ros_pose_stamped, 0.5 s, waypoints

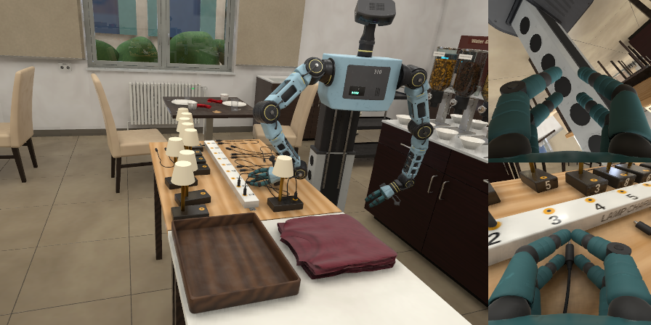R 107 -462 827, -28 -90 -33, -95 30 0, 0, tips 18 -5 131, 19 9 131, -19 13 131, -19 -14 132. L -26 224 632, -10 -77 -63, 66 -53 53, 17, tips 19 17 131, 19 -17 131, -19 -16 131, -19 17 131. Base. Camera 1550 -751 1465, -92 16 -36, 14 99 7
right_pose: {position: {x: 0.1074, y: -0.4624, z: 0.8272}, orientation: {x: 0.483, y: -0.656, z: 0.342, w: 0.468}}
right_gripper: {position: 0.0000}
right_thumb: {thumb_x: 0.0184, thumb_y: -0.0054, thumb_z: 0.1313}
right_index: {index_x: 0.0186, index_y: 0.0093, index_z: 0.1309}
right_middle: {middle_x: -0.0186, middle_y: 0.0133, middle_z: 0.1315}
right_ring: {ring_x: -0.0186, ring_y: -0.0137, ring_z: 0.1320}
left_pose: {position: {x: -0.0262, y: 0.2237, z: 0.6323}, orientation: {x: 0.852, y: 0.302, z: -0.194, w: 0.382}}
left_gripper: {position: 0.0172}
left_thumb: {thumb_x: 0.0186, thumb_y: 0.0168, thumb_z: 0.1312}
left_index: {index_x: 0.0186, index_y: -0.0166, index_z: 0.1311}
left_middle: {middle_x: -0.0186, middle_y: -0.0165, middle_z: 0.1310}
left_ring: {ring_x: -0.0186, ring_y: 0.0167, ring_z: 0.1311}
base: {forward: 0.0000, left: 0.0000, turn_left: 0.000}

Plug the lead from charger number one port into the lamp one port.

right_pose: {position: {x: 0.1073, y: -0.4627, z: 0.8598}, orientation: {x: 0.483, y: -0.656, z: 0.341, w: 0.468}}
right_gripper: {position: 0.0042}
right_thumb: {thumb_x: 0.0184, thumb_y: -0.0101, thumb_z: 0.1312}
right_index: {index_x: 0.0186, index_y: 0.0095, index_z: 0.1308}
right_middle: {middle_x: -0.0186, middle_y: 0.0081, middle_z: 0.1307}
right_ring: {ring_x: -0.0186, ring_y: -0.0070, ring_z: 0.1300}
left_pose: {position: {x: -0.0262, y: 0.2236, z: 0.6324}, orientation: {x: 0.852, y: 0.303, z: -0.194, w: 0.381}}
left_gripper: {position: 0.0176}
left_thumb: {thumb_x: 0.0186, thumb_y: 0.0164, thumb_z: 0.1307}
left_index: {index_x: 0.0186, index_y: -0.0172, index_z: 0.1306}
left_middle: {middle_x: -0.0186, middle_y: -0.0168, middle_z: 0.1311}
left_ring: {ring_x: -0.0186, ring_y: 0.0165, ring_z: 0.1311}
base: {forward: 0.0001, left: 0.0001, turn_left: 0.000}
